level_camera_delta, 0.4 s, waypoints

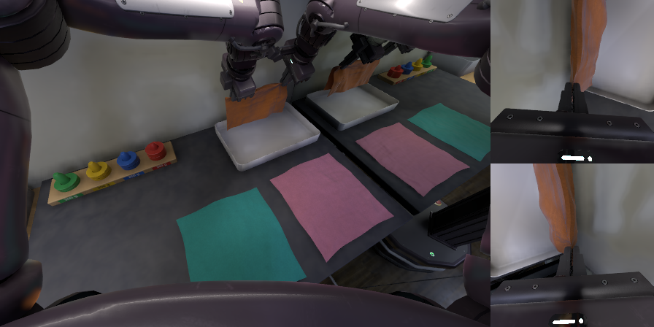R 134 313 596, -17 86 48, -40 -50 76, 2. L -35 312 506, -18 86 47, 41 50 -76, 2. Base. Head 0 52. Camera 493, 0 79 61, 100 0 0

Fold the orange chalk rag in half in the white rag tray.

R499503504500500500498 L499503503501500501498 B500500500 E499500
